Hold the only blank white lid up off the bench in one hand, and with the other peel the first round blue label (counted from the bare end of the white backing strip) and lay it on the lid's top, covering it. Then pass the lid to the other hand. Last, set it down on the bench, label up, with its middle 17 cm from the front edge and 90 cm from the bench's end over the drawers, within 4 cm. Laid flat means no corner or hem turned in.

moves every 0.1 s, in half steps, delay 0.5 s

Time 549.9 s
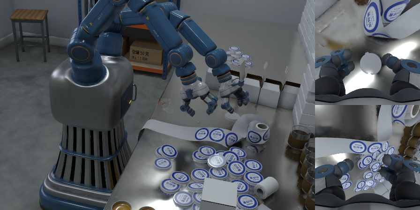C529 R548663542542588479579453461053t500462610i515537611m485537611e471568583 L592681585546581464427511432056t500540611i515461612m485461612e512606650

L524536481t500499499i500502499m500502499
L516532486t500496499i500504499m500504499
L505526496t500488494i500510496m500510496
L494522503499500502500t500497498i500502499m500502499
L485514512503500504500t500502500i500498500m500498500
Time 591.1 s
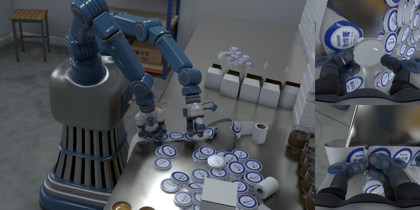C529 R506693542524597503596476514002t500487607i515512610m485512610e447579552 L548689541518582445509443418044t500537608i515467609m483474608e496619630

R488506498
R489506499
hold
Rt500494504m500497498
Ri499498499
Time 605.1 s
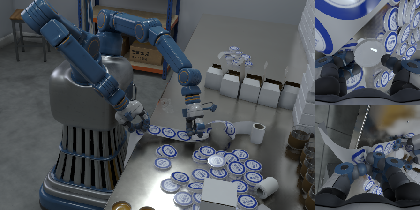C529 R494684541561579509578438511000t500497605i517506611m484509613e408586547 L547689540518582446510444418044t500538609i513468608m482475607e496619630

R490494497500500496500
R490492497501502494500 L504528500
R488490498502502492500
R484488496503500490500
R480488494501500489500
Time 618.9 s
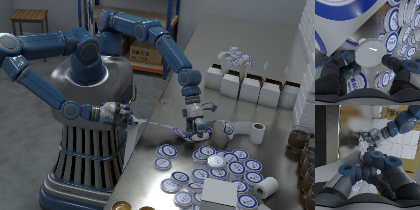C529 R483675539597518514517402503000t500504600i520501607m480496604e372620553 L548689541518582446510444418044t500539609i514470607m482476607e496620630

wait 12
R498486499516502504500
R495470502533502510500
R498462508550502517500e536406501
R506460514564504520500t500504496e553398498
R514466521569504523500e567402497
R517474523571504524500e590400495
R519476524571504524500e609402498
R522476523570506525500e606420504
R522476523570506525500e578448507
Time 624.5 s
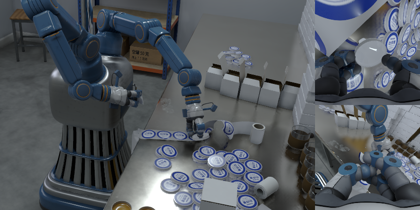C529 R489658549589527536543475413000t500505600i520501607m480496603e406579554 L548689541518582446510444418043t500539609i514470607m482476607e496620630

hold
hold
hold
hold
hold
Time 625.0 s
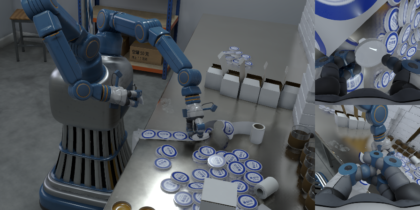C529 R489658549589527536543475413000t500505600i520501607m480496603e406579554 L548689541518582446510444418043t500539609i514470607m482476607e496620630

hold
hold
hold
hold
hold
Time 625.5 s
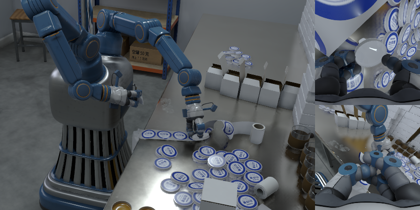C529 R489658549589527536543475413000t500505600i520501607m480496603e406579554 L548689541518582446510444418043t500539609i514470607m482476607e496620630

hold
hold
hold
hold
hold
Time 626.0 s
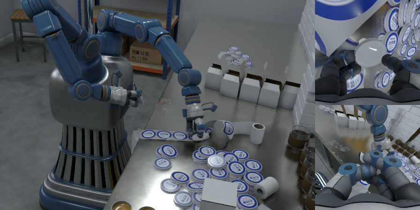C529 R489658549589527536543475413000t500505600i520501607m480496603e406579554 L548689541518582446510444418043t500539609i514470607m482476607e496620630

hold
L502506505
L500484509498500504500
R502498501502500501500 L497464514499496506500
R503496504505500503500 L493448521502492510500
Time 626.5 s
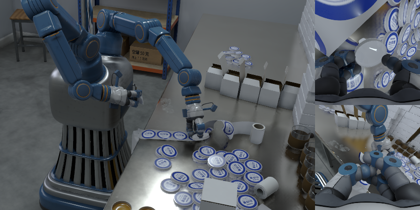C529 R489658549589527536543475413000t500505600i520501607m480496603e406579554 L548689541518582446510444418043t500539609i514470607m482476607e496620630

R510496512513502509500 L492444532506488514500
R520494517524502515500 L494446542509484518500
R533490528537502524500 L493450553509480521500
R541488537550502530500 L491456561510480523500
R546486542557504534500 L491464570511480526500
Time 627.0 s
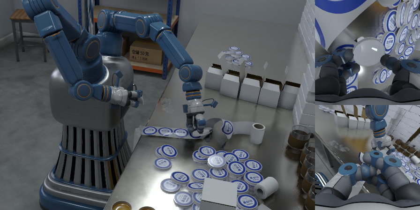C529 R489658549589527537543476413000t500505600i520501607m480496603e406578554 L547684543516583447513445418044t500536608i517466609m483473608e496615631

R548484543559504538500 L492470579514478525500e506448539
R550486547561504539500 L491478586514478525500
R554488548560506540500 L491482590512478524500
R556494552556506543500 L492484593512478524500
R559498560556504545500 L491484595512480524500
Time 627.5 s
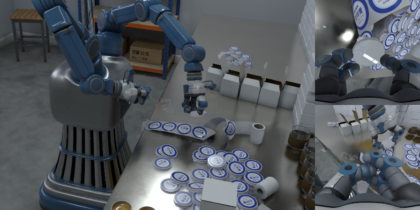C529 R497656557583532545543515411000t500505600i520501607m480496603e413575555 L545671557508589456537456418044t500536608i517465610m483473608e495598637

R561504566552506547500 L491484595513480527500
R563506569550506551500 L492484593513478527500
R567508571549504553500 L492486593512478524500
R562508566547504549500 L493486587513480523500
R537506542529504531500 L496492555508488515500
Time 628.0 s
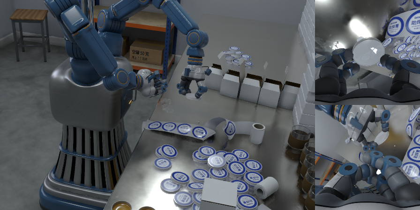C529 R512653570573534560522572434000t500505600i520501607m480496603e423575553 L542665580495594466561476425044t500536608i517465610m483473608e495584649

R510502515 L499498520
hold
hold
hold
hold
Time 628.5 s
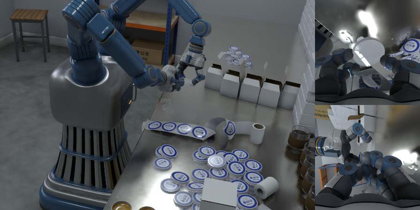C529 R529655589559534573481594472000t500505599i520500606m481496603e440582549 L540661604479594473578499437044t500536608i517465610m483473608e496575661

R498498499
R497496501
hold
hold
hold
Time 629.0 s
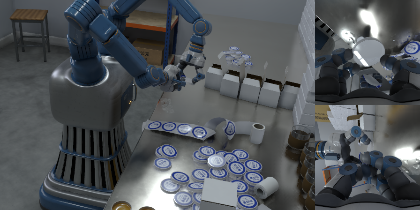C529 R529655589559534573479594473000t500505599i520500606m481496603e442582548 L540661605479594473578500437044t500536608i517465610m483473608e497575662

hold
R503506499501510512500 L505520487493492510500
R505512498502520522500 L509540473484482518500
R509516500500522525500 L511550470480480521500
R507516499500522527500 L510548469480480521500
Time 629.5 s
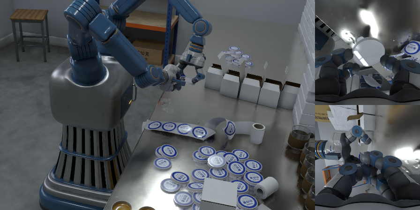C529 R529655589559534573479594473000t500505599i520500606m481496603e441582549 L540661605479594473578500437044t500536608i517465610m483473608e497575662

R505514498500524525500 L507548474482482518500
R508514497500524525500 L506546480485486512500
R509514500500524525500 L505544487491490509500
R507514499500524525500 L504544493495494506500
R506514497500524525500 L499544497
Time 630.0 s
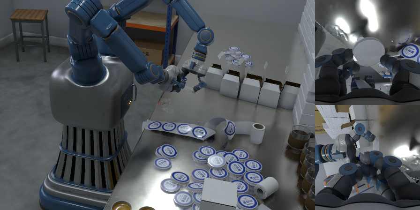C529 R530658589563545564459588479000t500505600i520500606m481496603e442578552 L542671599470586458585504448044t500536608i517465610m483473608e506584662

R507514499501522528500 L500542500
R507514499501522528500 L500524500
R509514500500524525500
R507514499500524525500
R507514499500522525500
